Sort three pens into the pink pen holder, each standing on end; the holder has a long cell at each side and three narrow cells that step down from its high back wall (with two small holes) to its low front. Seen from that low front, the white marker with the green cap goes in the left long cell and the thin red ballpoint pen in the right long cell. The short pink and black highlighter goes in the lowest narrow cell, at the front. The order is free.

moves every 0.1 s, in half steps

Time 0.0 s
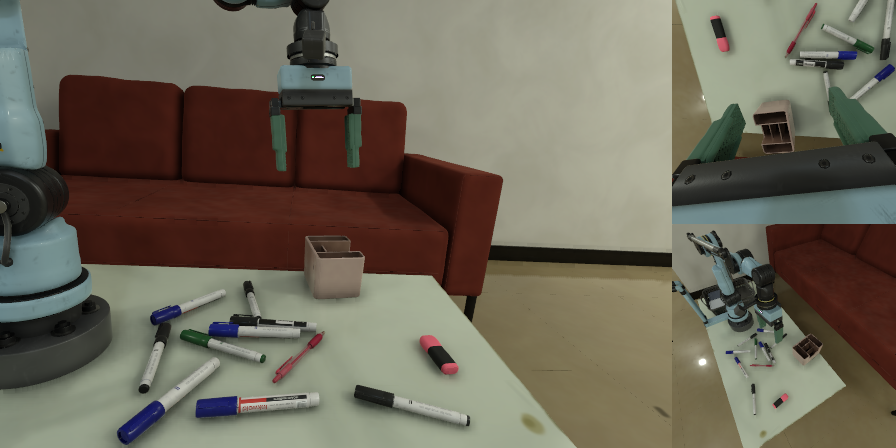C515 R500514380511599493404509474094

R500500500500500500460
R508506499497500500460
R520516498490498500460
R539534496480496499500
R560554493470496499500
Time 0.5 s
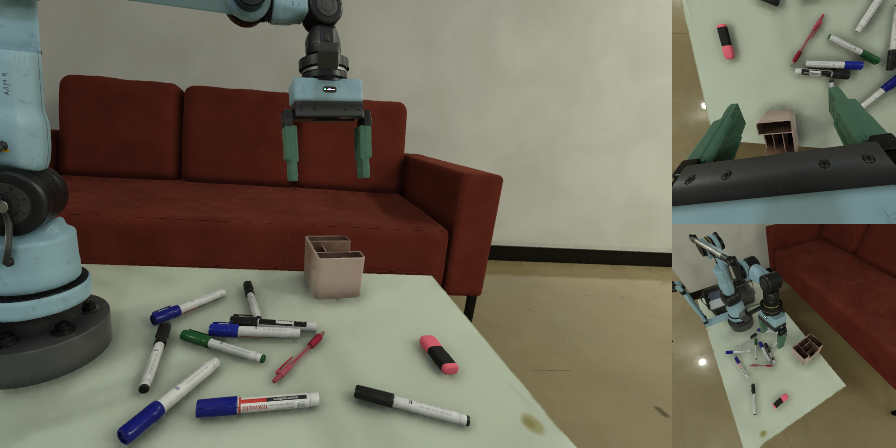C515 R506519379512598484404507472094

R576568493464496499500
R580574494466498498460
R579576495468500497470
R578580494471504497500
R573580496475504495500
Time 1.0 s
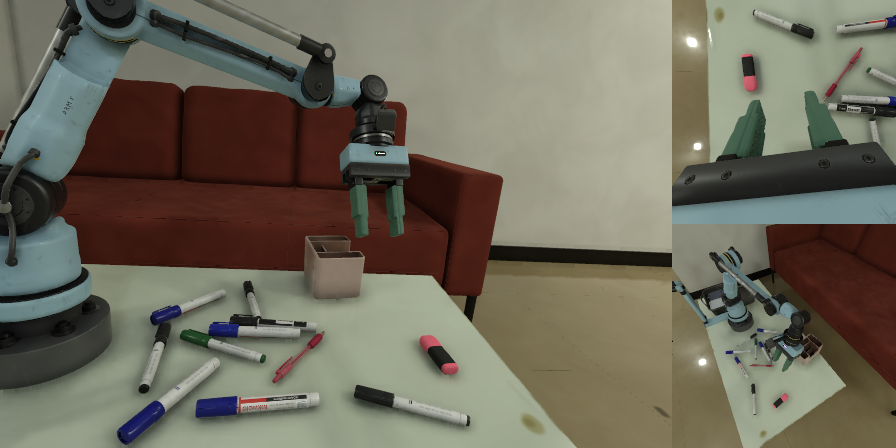C515 R526539378513589456404500472045

R572582498478504495500
R568584497481504495500
R565586494484506494500
R559584492484506494500
R549576488484506494500
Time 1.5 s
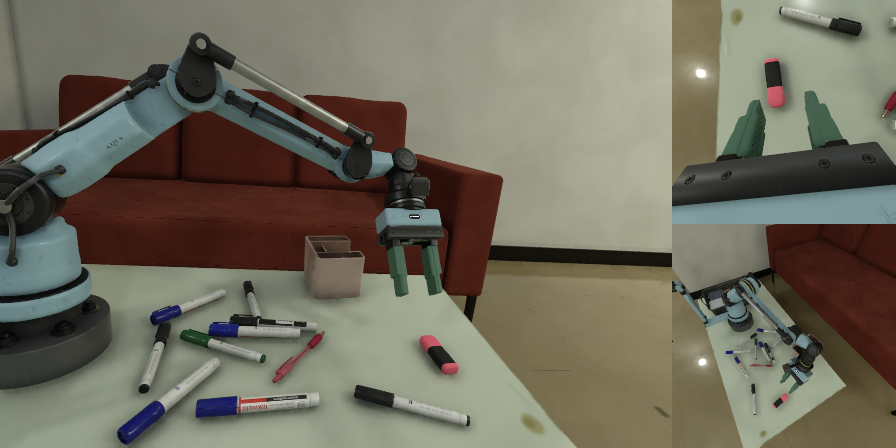C515 R543561376514580441403499476045

R533560488488504495500
R520542488493502496500
R509520495
R504508498
R500502500500500500500
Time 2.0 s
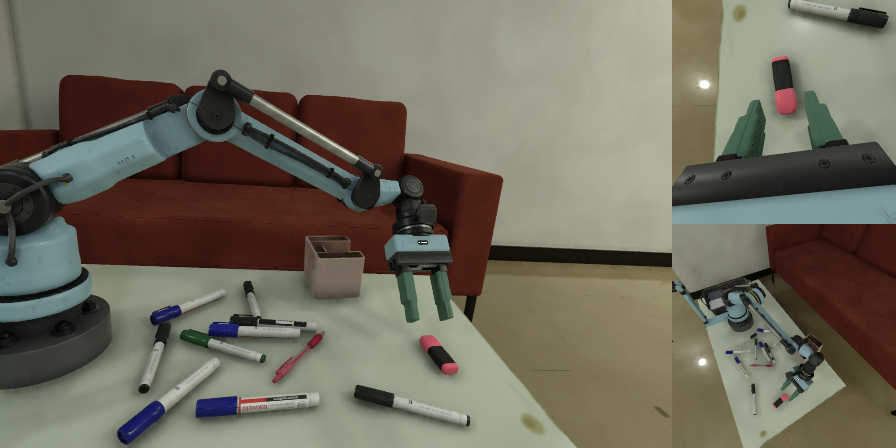C515 R547568374514577437403500478045

hold
hold
R501506498
R501518493
R503528487
R503532484
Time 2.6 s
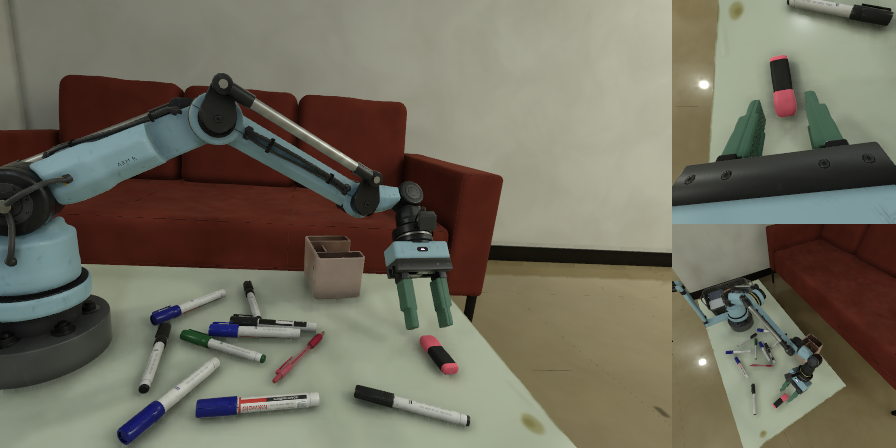C515 R547571373514577437402500478045

R502528486
R502518491
R502510494
hold
hold
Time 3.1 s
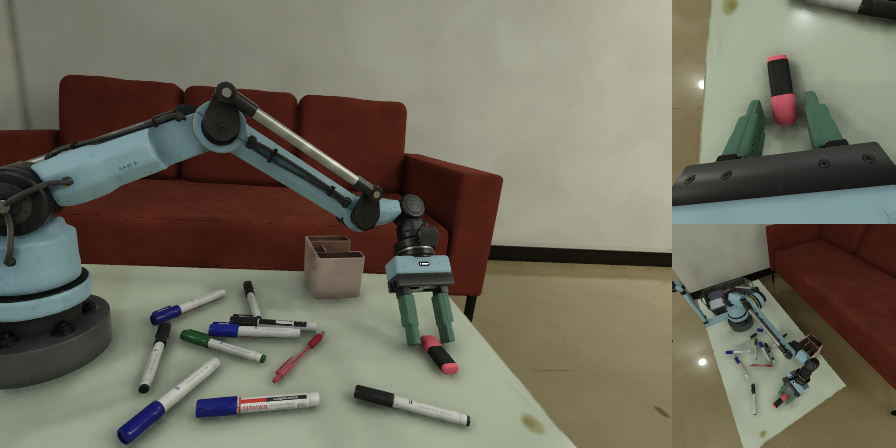C515 R547576370514577437402500478045

R499500502500500500473
hold
hold
hold
hold
hold
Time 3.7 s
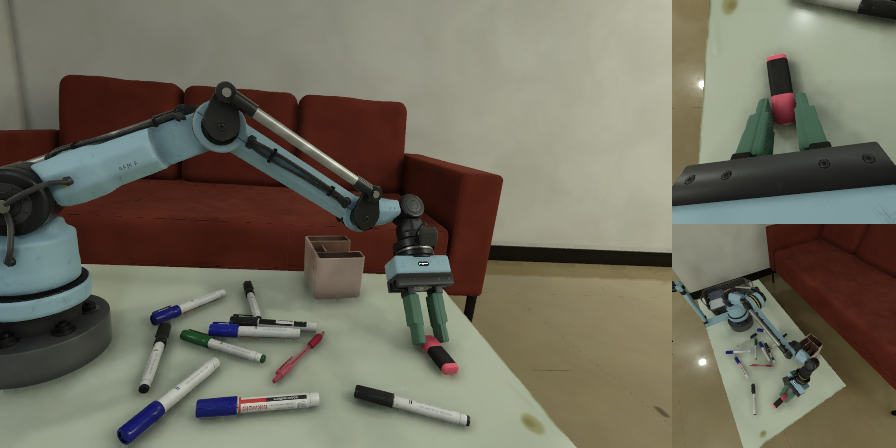C515 R547576371514577437402500478027

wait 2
R500492500
R500482500
R500466500
R499454504502504494500
R493440528511512478500
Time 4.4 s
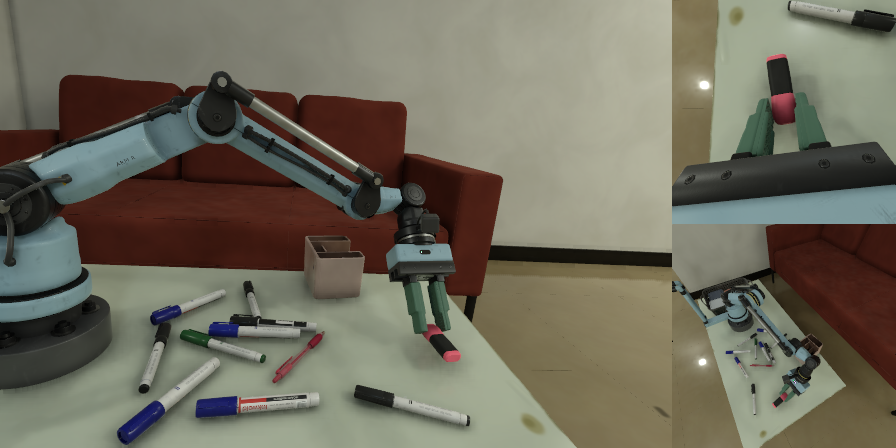C515 R547570371515577438402502479027

R485432555522522458500
R478432573533528444500
R473438579541532438500
R468440583548534439500
R467442584556534442500
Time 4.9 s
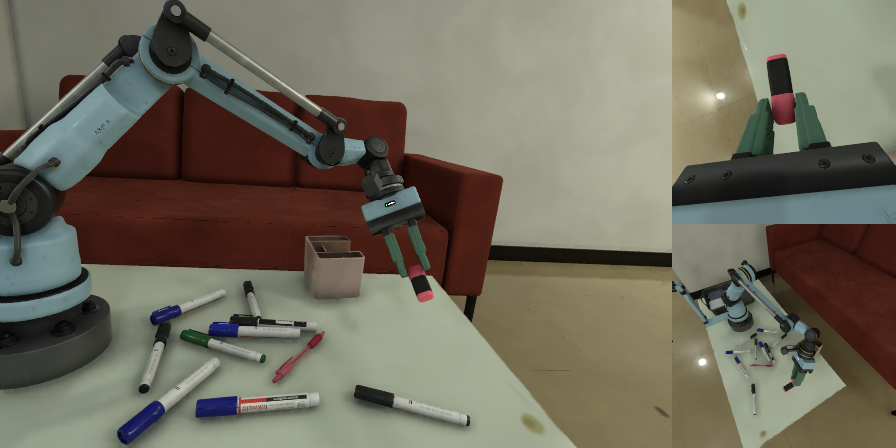C515 R541553389539580455413548511027

R465446583562534447500
R464450582566534451500
R459454581570534457500
R455460579575534463500
R446470577580534473500
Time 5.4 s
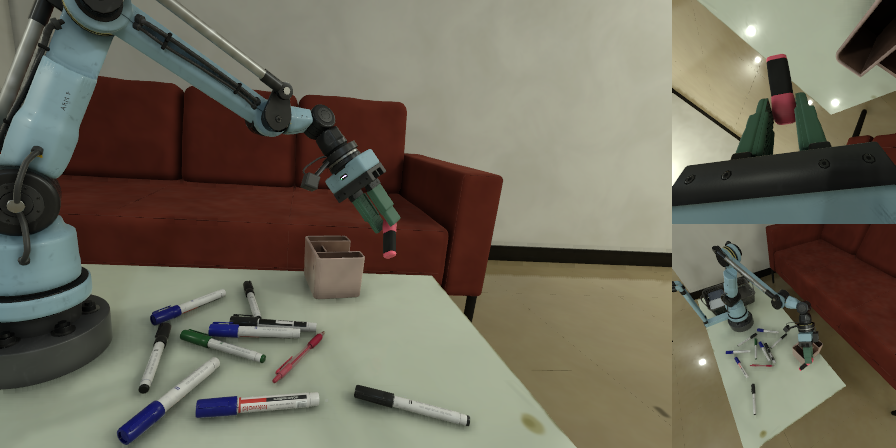C515 R531540410564576487448555566027

R443482572582534482500
R445494561574532492500
R448504550567528498500
R460508532549520504500
R476508519530512504500
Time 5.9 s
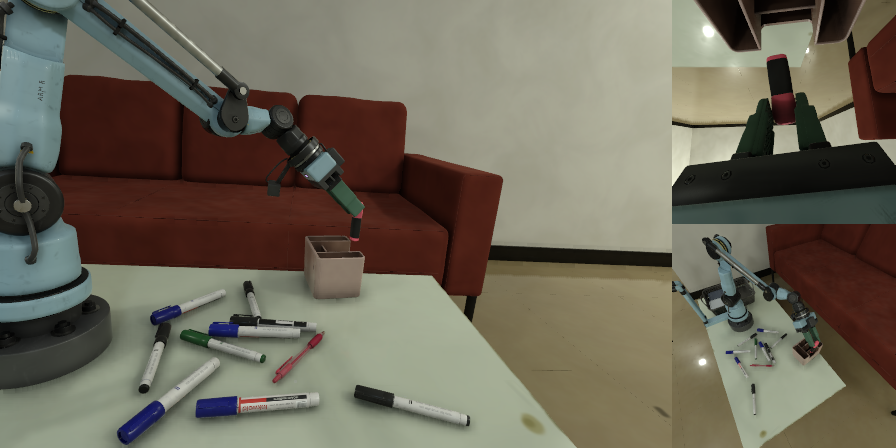C515 R518538425570570515473506596027

R490504509513506503500
hold
hold
hold
R500510500
R498520499
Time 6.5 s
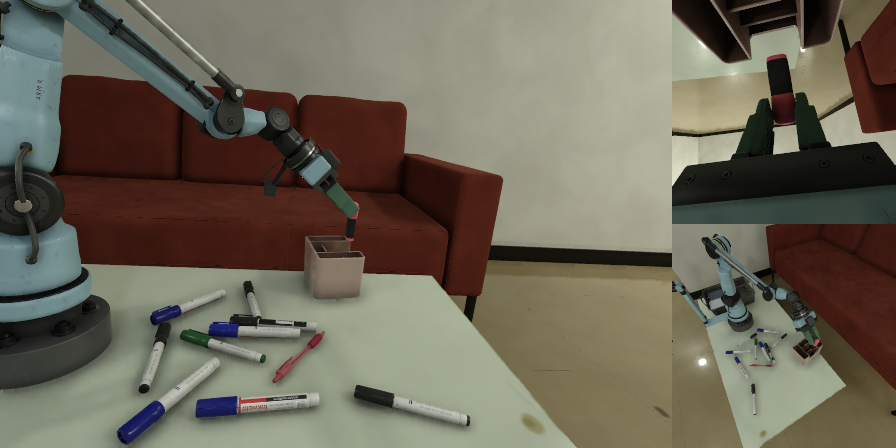C515 R516540426570570517476500597027

R498538499
R498552499
R497562500
R497562500
R497556500
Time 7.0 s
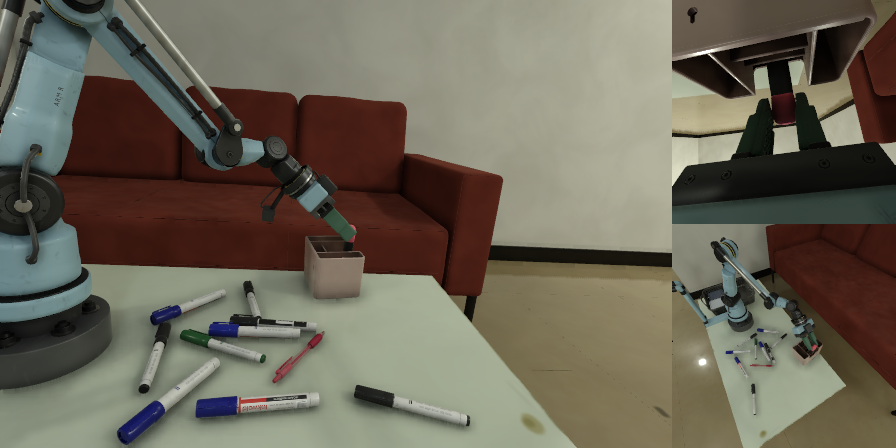C515 R516553426570569517476500597027

R498546499
R498532499
R498518499
R500508500
hold
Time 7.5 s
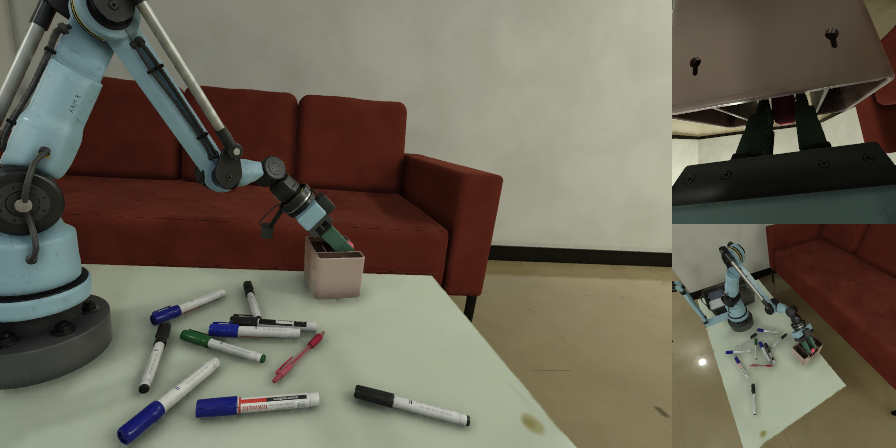C515 R515560426570570517476500597027

R500500500
hold
R500500500500500500510
R500500500500500500506
hold
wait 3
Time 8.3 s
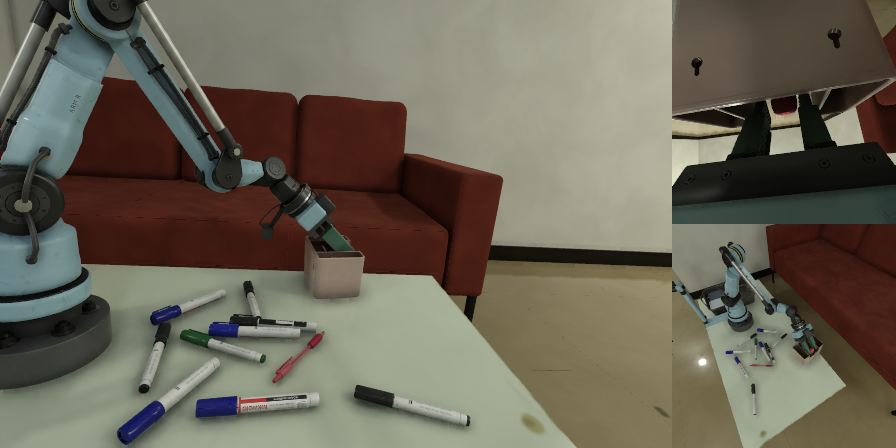C515 R515560426570570517476500597033

hold
hold
hold
R497492500
R493482499
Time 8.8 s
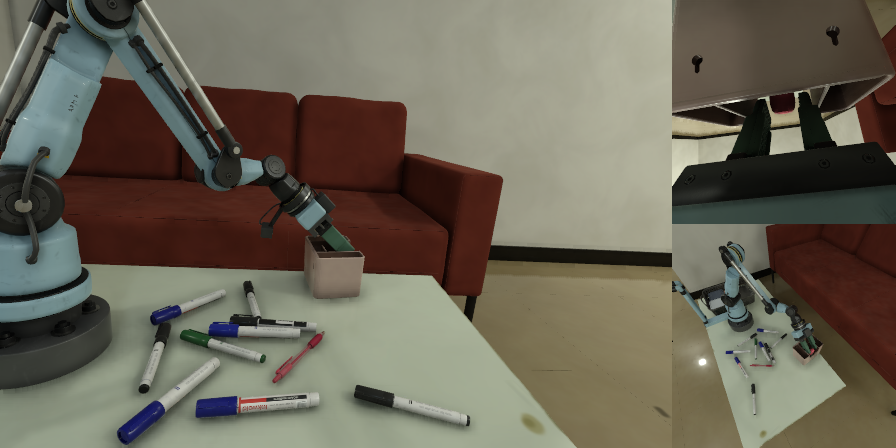C515 R515560426570570517476500597033

R487468497
R483456489499500502497
R479450462492508509500
R476454428485516518500
R472470393480524530500
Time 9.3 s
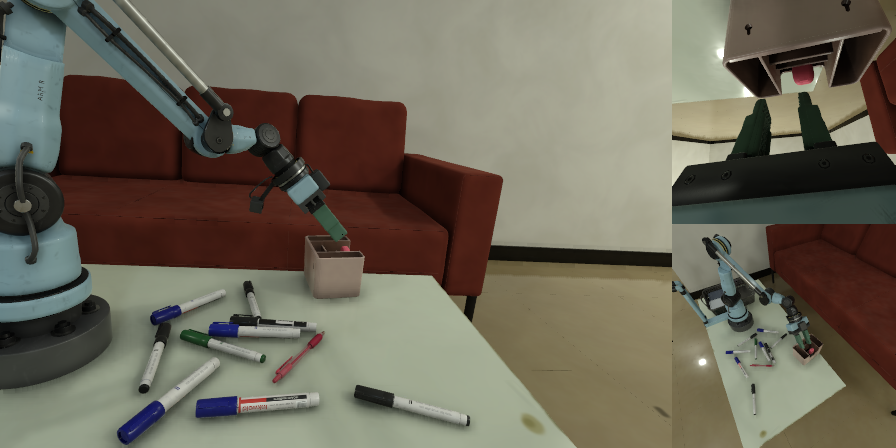C515 R510548415564577507483505598030

R464488368475530539500
R457508361476534548500
R450524360480536556500
R444538370489536561500
R436546380498538566500
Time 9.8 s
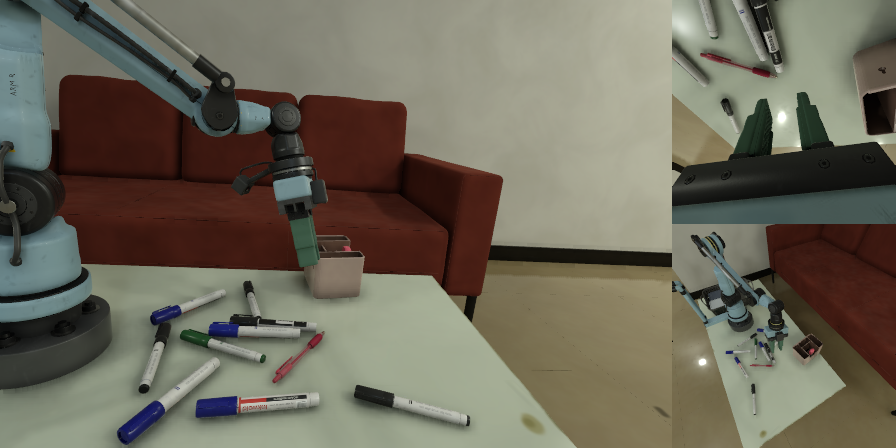C515 R497553381520596481506518598030

R432554391509538565500
R430556403520538561500
R437556422529534553500
R449550445532528540500
R464540465528520526500
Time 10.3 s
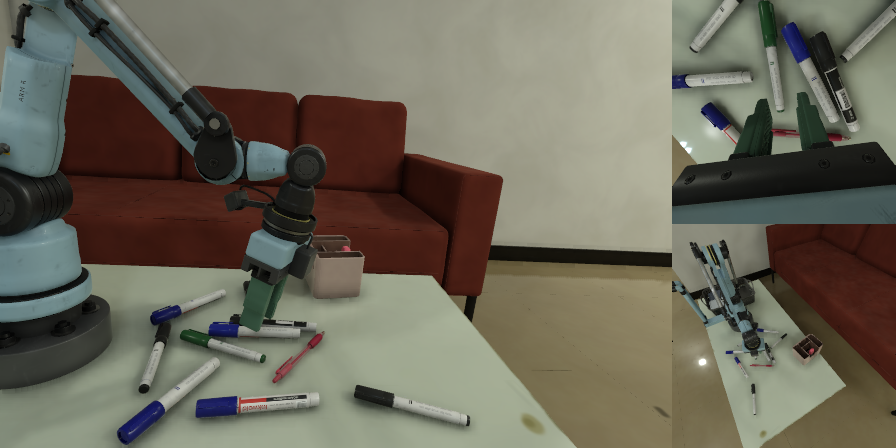C515 R482566360472596504529504596030

R480526481518512515500
R492512491
R497504497503502503500
hold
hold
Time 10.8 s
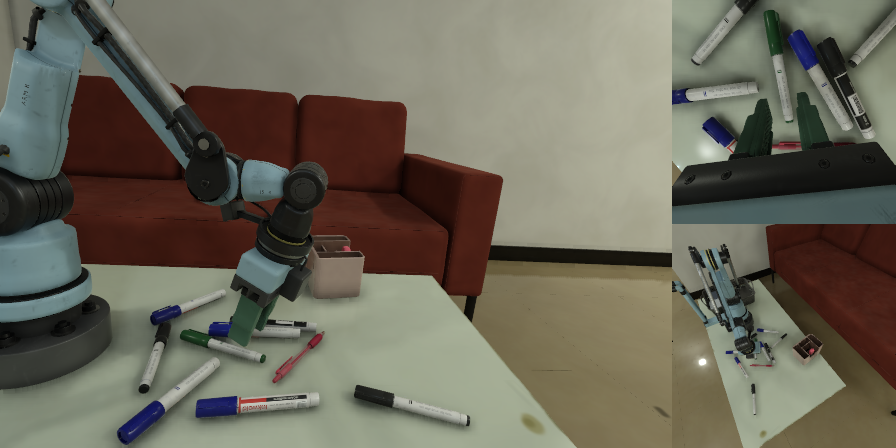C515 R480569359467594512532500595030

R499514502
R496526505
R493534505
R492534504
R493528502
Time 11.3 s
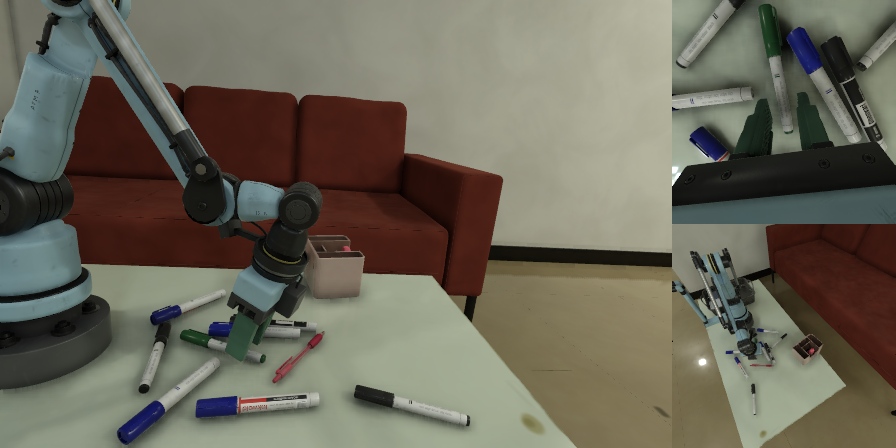C515 R478576360467594511532500595030

R497518500
R500508500
hold
hold
R500500500500498500476
hold
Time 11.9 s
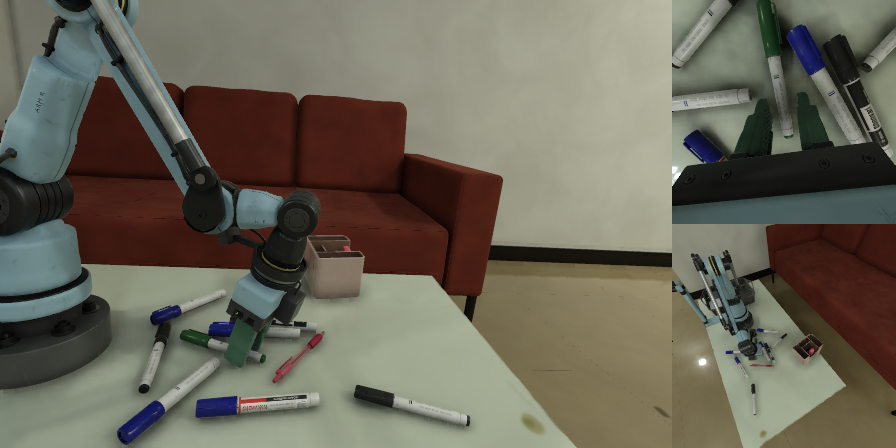C515 R478577360467594511532500595030

hold
hold
hold
hold
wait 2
R500492500
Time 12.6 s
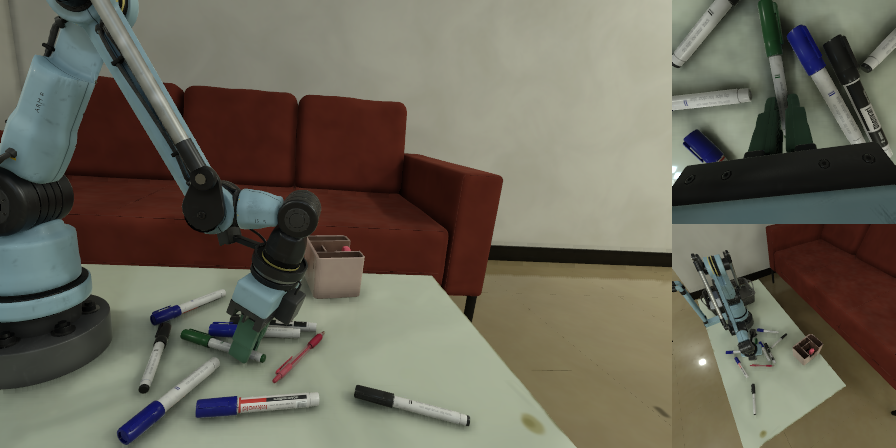C515 R478577360467594511531500595011

R500482500
R502464501
R506450505499500494500
R531438526502496478500
R557430547505490460500
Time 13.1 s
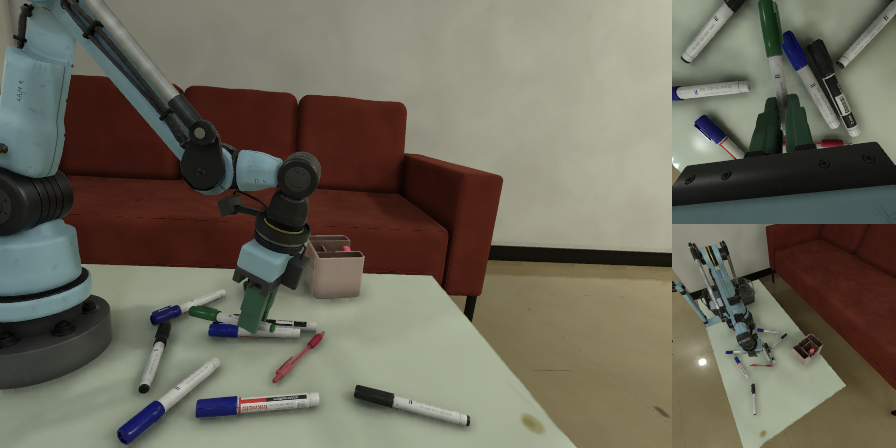C515 R482565363477597511529496596011

R574428567508482444500
R582430576507474435500
R587428580503470430500
R585426579499468429500
R583424579497466425500
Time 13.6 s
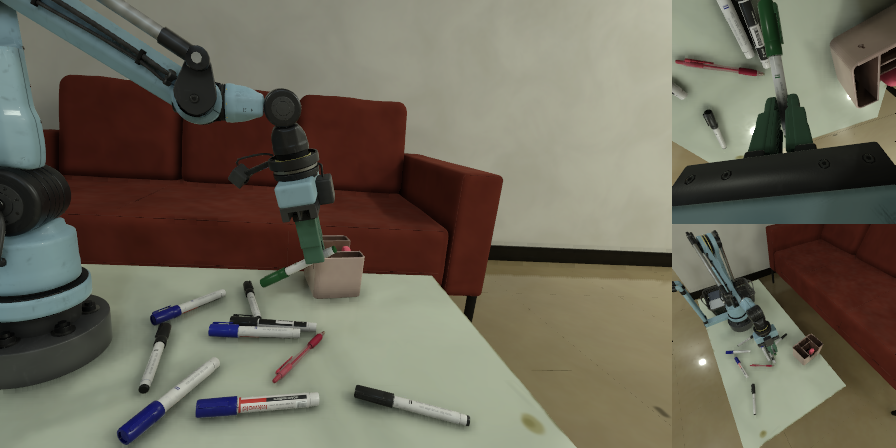C515 R503546382530594514499486599011

R580420585497464422500
R572420591500466422500
R563426596504468426500
R549446598511472434500
R533468592515478445500
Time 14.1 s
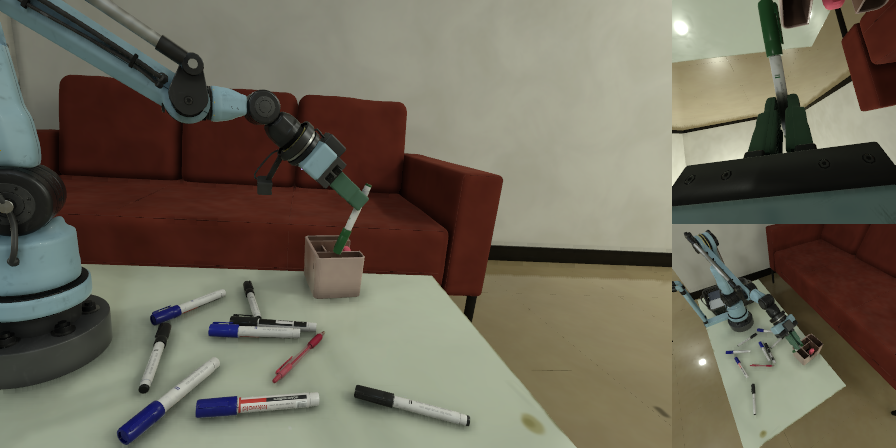C515 R519529406575559531465494594011

R516488568513484462500
R506498539509490479500
R502502517
hold
hold
hold
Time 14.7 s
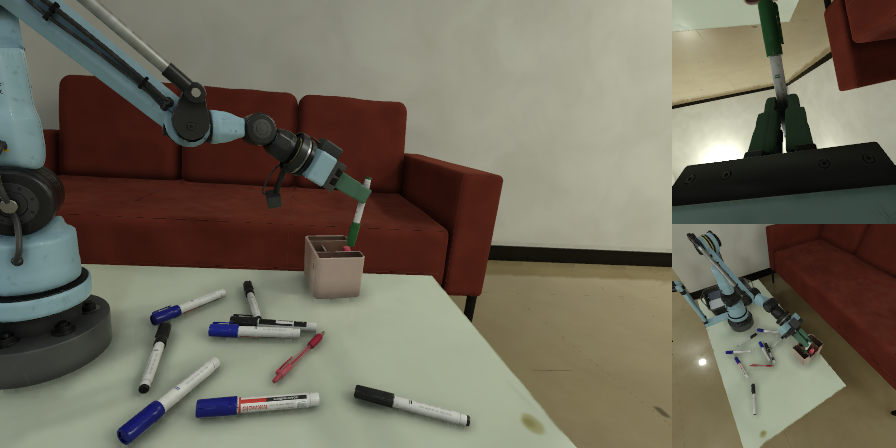C515 R520528413580547539459494591011

R500508500
R500518500
R500532503
R500544503498500499500
R499552502
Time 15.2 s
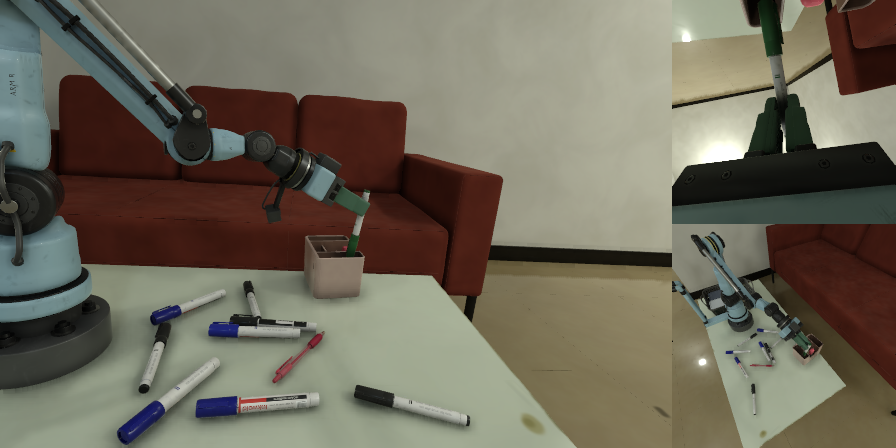C515 R520536414580546538459495591011

R499556502500500500500
R499556502
R500556503
R500548503
R499540502
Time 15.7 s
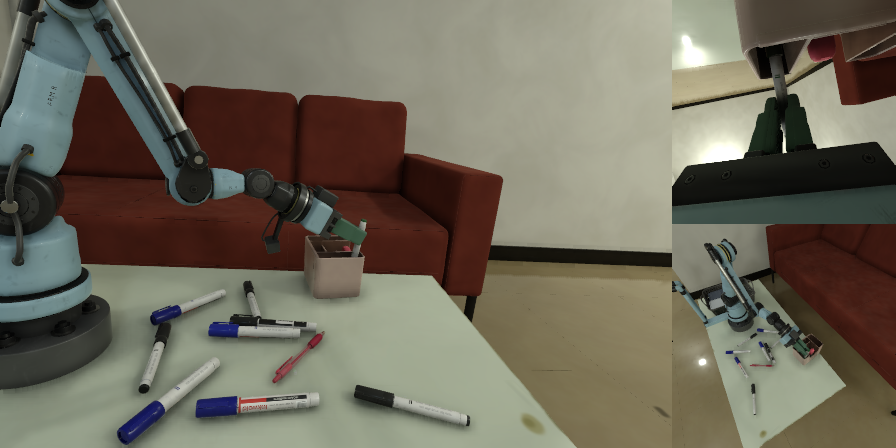C515 R520550414580546539459495591011

R499528502
R499516502
R500508500
hold
hold
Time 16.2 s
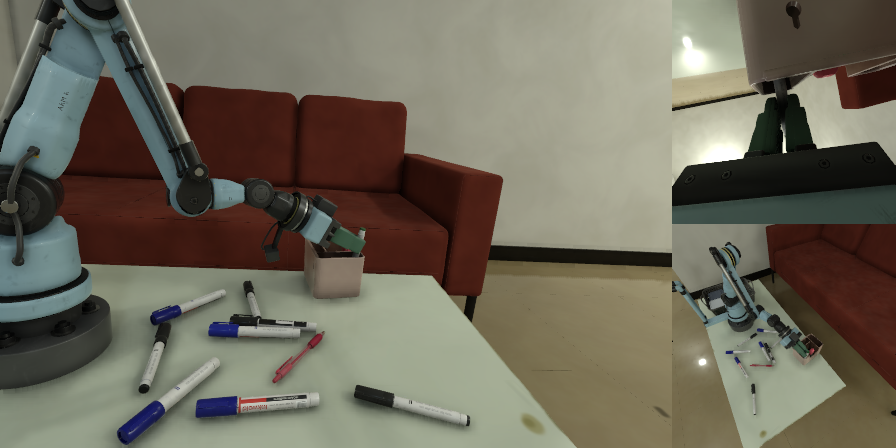C515 R520553414580546538459495591011

hold
R500500500500500500514
hold
hold
hold
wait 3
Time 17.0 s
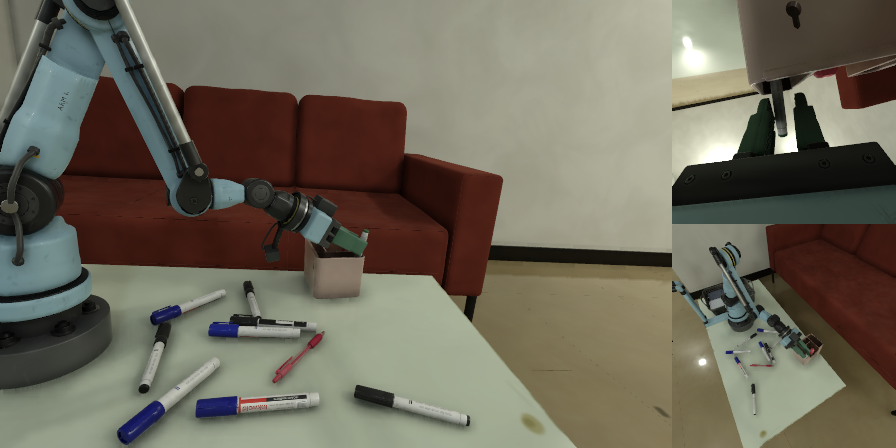C515 R520553414580546538459495591025

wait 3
R494494498
R488488495
R478478489
R470470483503502503504
R467476462511512515500
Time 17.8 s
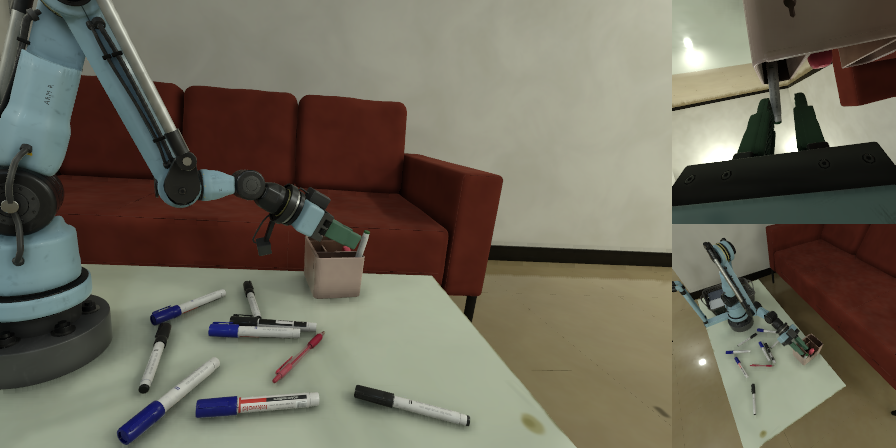C515 R516549412580547538460494591025

R469490440523526529500
R474512424535540545500
R479528415545552555500
R480534411550560559500
R479536412551562558500
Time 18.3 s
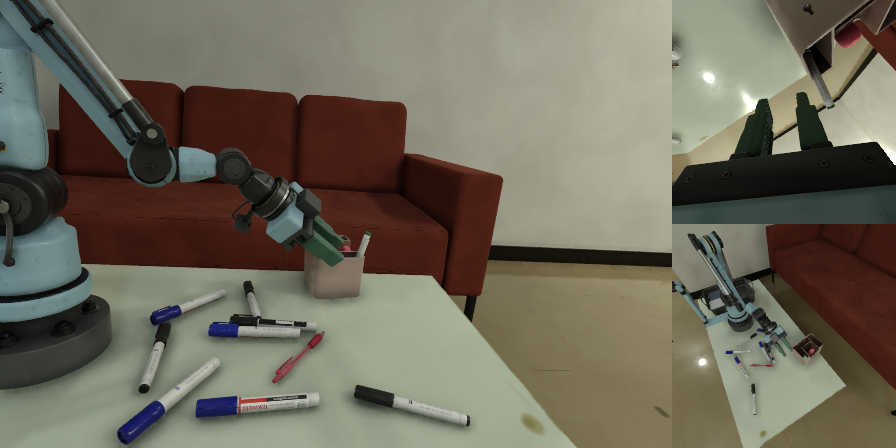C515 R509552393569566529505456590029

R478534414549562556500
R476532416548564555500
R472528417547566552500
R473526420547568550500
R471524422549568551500
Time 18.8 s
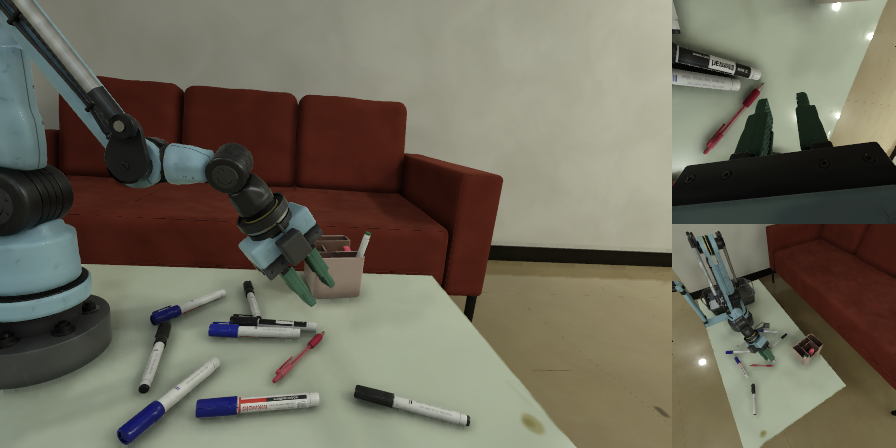C515 R503560371549583528571444541029

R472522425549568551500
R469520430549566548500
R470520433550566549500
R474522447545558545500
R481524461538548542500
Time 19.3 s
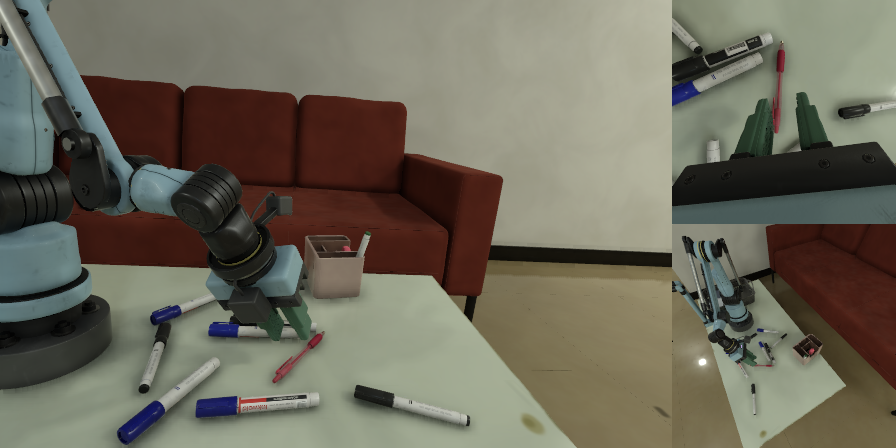C515 R495565354532584544594480471029

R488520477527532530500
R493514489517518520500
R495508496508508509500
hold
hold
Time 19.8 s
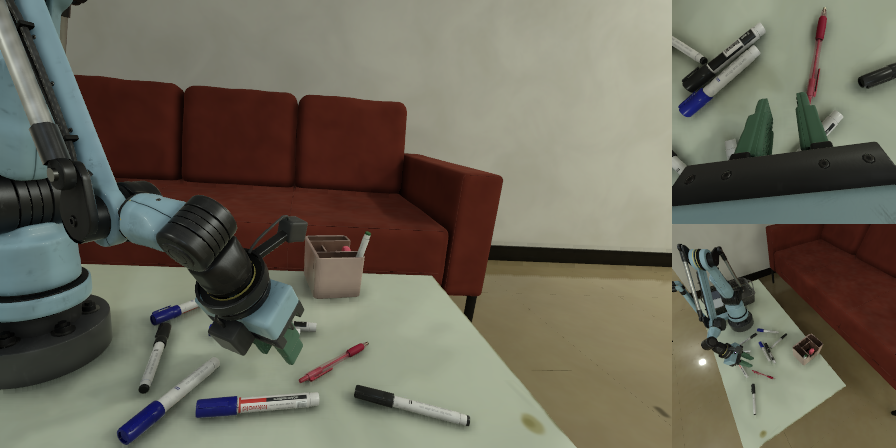C515 R493568350526582551589500454029

hold
hold
R510484500504506498500
R520472501507518498500
R538482498504536498500
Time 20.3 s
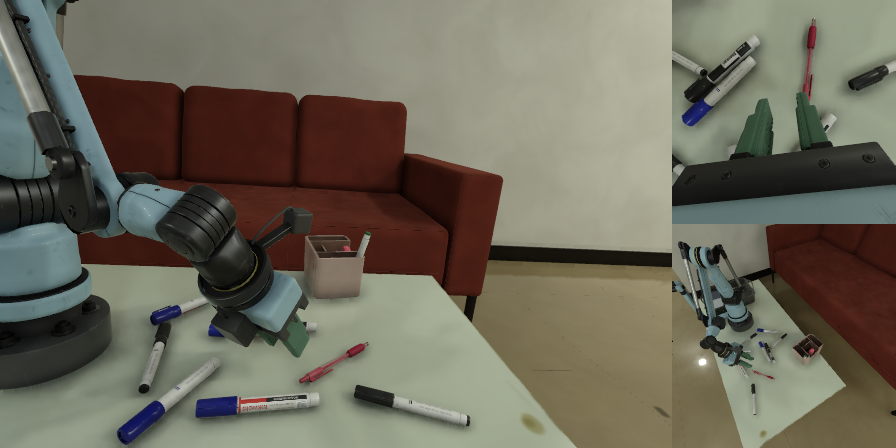C515 R496565350531580551585501447029

R547500497500548500500
R538516498496540502500
R518522500496522502500
R507516501
hold
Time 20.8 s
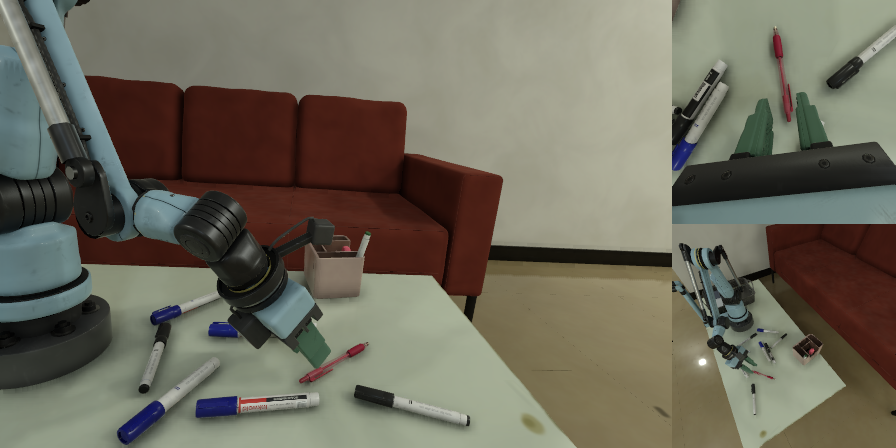C515 R503568350541582540570500428029

hold
hold
R503512503499500502500
R508524506
R511532512
R511532512
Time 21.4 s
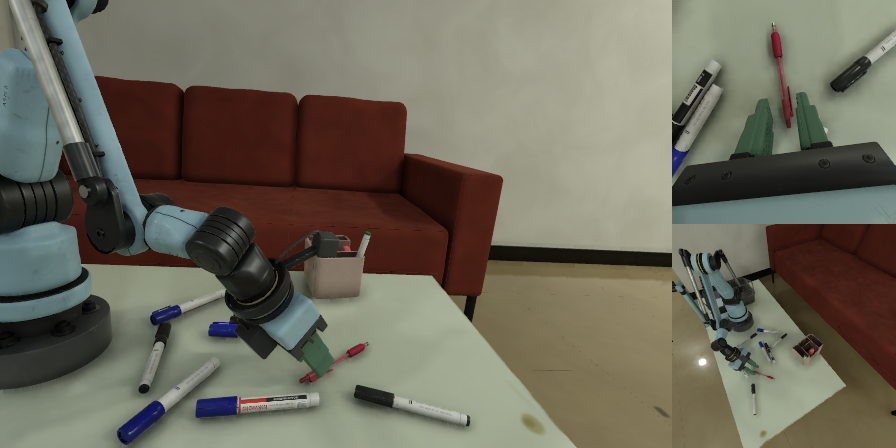C515 R504572351541582540570500428029

R508526509
R505516504
R502508501
hold
hold
R500500500500502500471
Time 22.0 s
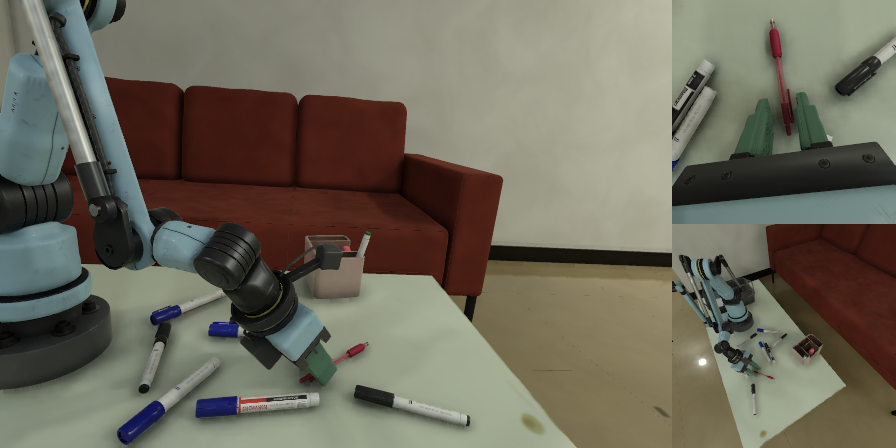C515 R505576353541582540570500429029

hold
hold
hold
hold
hold
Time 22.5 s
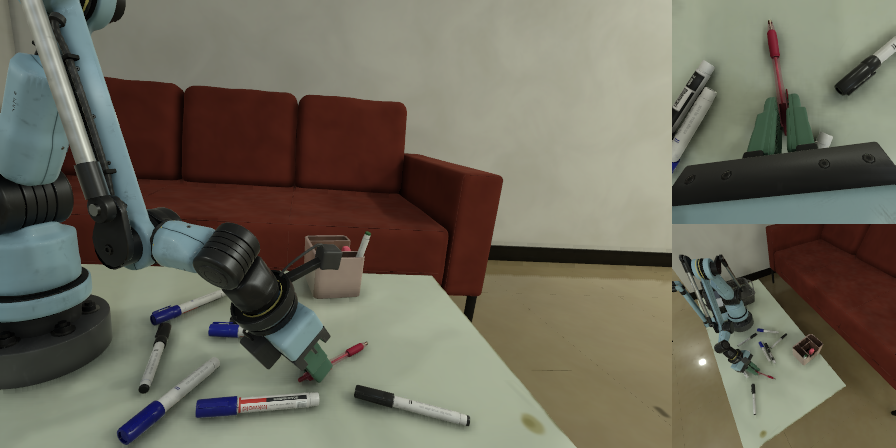C515 R505576353541582540569500428012

hold
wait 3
R500490500
R500480500
R500466503500498500500
R507452511496494499500
